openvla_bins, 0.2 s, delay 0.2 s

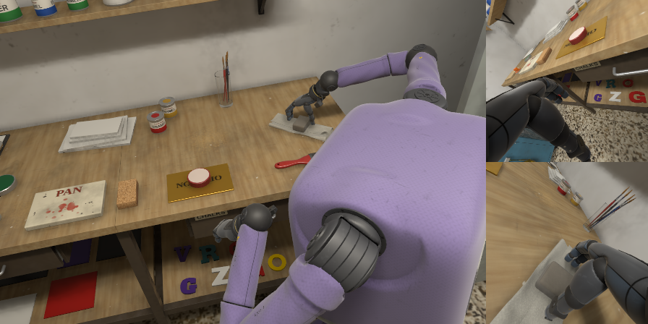R 224 -166 1472, 8 76 65, -85 -28 44, 78, tips 16 -7 105, 26 87 107, 7 87 107. L -23 227 1068, 9 76 64, 82 30 -48, 83, tips 17 11 104, 26 -92 107, 7 -92 107. Camera 881, -9 -76 -64

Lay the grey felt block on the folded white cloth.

125 111 98 128 128 128 243 128 128 128 128 128 128 128 128 128 128 128 128 128 128 128 255 128 128 128 128 128 128 128 128 128
